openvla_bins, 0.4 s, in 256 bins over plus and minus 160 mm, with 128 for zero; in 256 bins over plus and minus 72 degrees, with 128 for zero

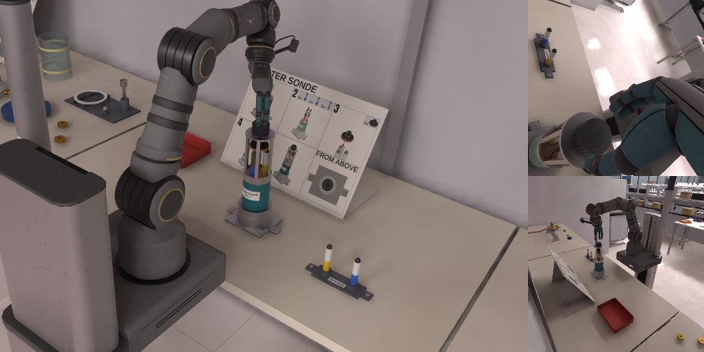R -4 -141 1337, -6 78 62, -2 62 -78, 56, tips 13 5 104, 20 73 105, 5 74 105. Base. Camera 889, 7 -85 -53

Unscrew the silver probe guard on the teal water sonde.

127 145 138 128 133 132 95 128 137 127 128 122 128 128 122 127 128 128 128
